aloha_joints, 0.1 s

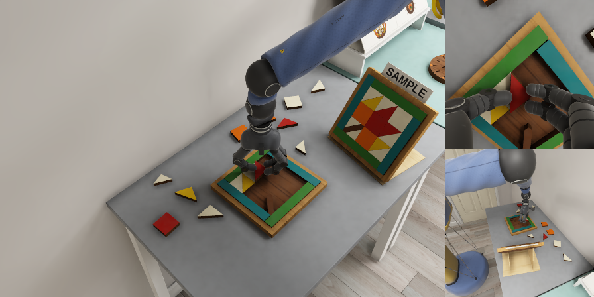R joints 107 27 -125 102 -61 9 -63, 761 -138 37, -1 0 -100, -70 -71 0, 21, tips 0 -24 159, 15 19 161, -15 19 161. Torso joints 714. Base. Camera 203 461 1045, 52 -43 -74, -68 -73 -6
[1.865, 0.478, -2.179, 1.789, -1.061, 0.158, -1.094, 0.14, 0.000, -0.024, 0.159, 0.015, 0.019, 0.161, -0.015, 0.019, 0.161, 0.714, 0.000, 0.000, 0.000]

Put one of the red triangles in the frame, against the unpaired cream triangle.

[1.857, 0.476, -2.181, 1.785, -1.058, 0.152, -1.096, 0.04, 0.000, -0.020, 0.157, 0.015, 0.016, 0.159, -0.015, 0.016, 0.159, 0.714, 0.000, 0.000, 0.000]
